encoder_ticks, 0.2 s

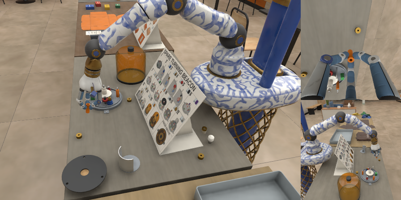R joints -7 56 -3 69 5 41 28, 699 61 117, 23 3 -97, 88 -44 19, 10, tips 0 -14 146, 11 7 146, -11 6 146. Torso joints 582. Base. Camera 635 848 722, -20 -77 -60, -97 23 4
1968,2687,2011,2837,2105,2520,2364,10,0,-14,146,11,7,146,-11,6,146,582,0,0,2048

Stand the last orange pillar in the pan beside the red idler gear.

2002,2647,1992,2888,2111,2527,2370,0,0,-5,142,4,0,142,-2,-1,141,582,0,0,2048
